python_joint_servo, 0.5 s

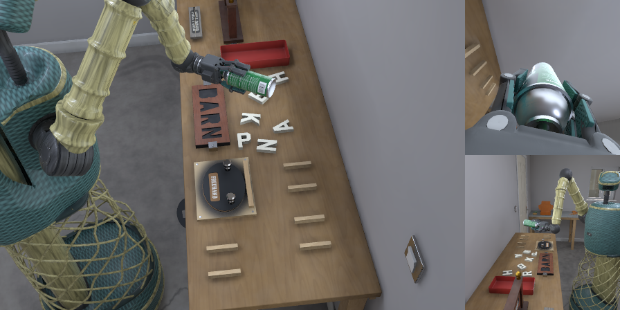R joints 145 -4 23 125 -102 -95 67, 680 -223 319, 51 -86 -1, 1 -1 100, 64. Torso joints 657. Camera 7 -1323 1470, 31 56 -77, 85 -53 -4
arm.servo_j([2.531, -0.077, 0.406, 2.175, -1.778, -1.664, 1.172])
arm.gripper.move(0.064)
torso.move(0.657)

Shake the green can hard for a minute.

arm.servo_j([2.532, -0.064, 0.378, 2.174, -1.811, -1.649, 1.166])
arm.gripper.move(0.054)
